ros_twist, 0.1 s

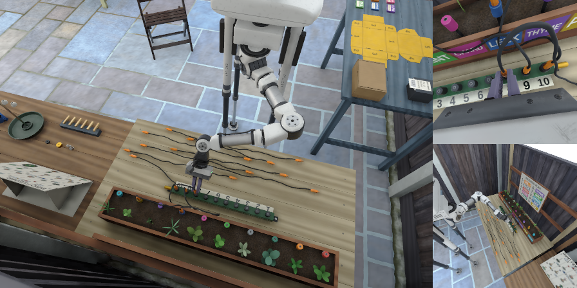R 807 -110 86, 65 -2 -76, -2 -100 0, 11. Base. Camera 1146 114 1151, -48 -16 -86, -29 96 -2

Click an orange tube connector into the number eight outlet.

twist: {linear: {x: -0.005, y: 0.000, z: -0.031}, angular: {x: 0.00, y: 0.00, z: 0.00}}
gripper: {position: 0.000}
cmd_vel: {linear: {x: 0.000, y: 0.000}, angular: {z: 0.00}}
